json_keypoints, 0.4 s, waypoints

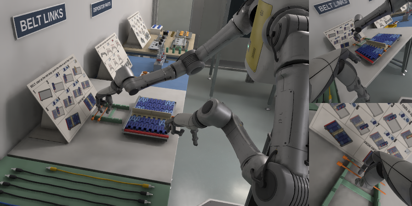R 753 -135 30, 0 0 -100, 100 1 0, 6, tips 16 35 134, 17 66 136, 7 47 80, -11 43 71. L 333 106 125, 0 -26 -97, -93 36 -10, 104, tips 9 10 133, 26 -110 135, 7 -113 135, -11 -44 71. Base. Camera 330 960 729, 13 -87 -48, -98 -18 6
{"right": {"points": [752.9, -135.6, 149.7, 739.9, -135.4, 29.8, 765.5, -135.3, 29.7], "thumb": [15.9, 34.7, 134.2], "index": [16.9, 66.2, 135.8], "middle": [7.0, 46.9, 79.8], "ring": [-10.8, 43.4, 71.4]}, "left": {"points": [332.8, 137.4, 241.0, 275.8, 128.4, 119.0, 390.7, 84.3, 131.2], "thumb": [8.7, 10.3, 132.9], "index": [25.5, -110.5, 135.5], "middle": [7.2, -112.7, 135.3], "ring": [-10.9, -43.6, 71.1]}, "base": [0.0, 0.0, 0.000]}

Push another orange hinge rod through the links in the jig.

{"right": {"points": [752.6, -134.4, 147.6, 741.4, -134.2, 27.6, 764.0, -134.1, 27.6], "thumb": [15.9, 37.7, 134.2], "index": [16.9, 61.2, 135.8], "middle": [6.9, 46.9, 79.7], "ring": [-10.9, 43.4, 71.7]}, "left": {"points": [332.6, 137.3, 241.1, 275.6, 128.4, 119.0, 390.5, 84.3, 131.2], "thumb": [9.1, 10.6, 133.3], "index": [25.7, -112.6, 135.3], "middle": [7.2, -112.9, 135.3], "ring": [-10.8, -43.5, 71.0]}}
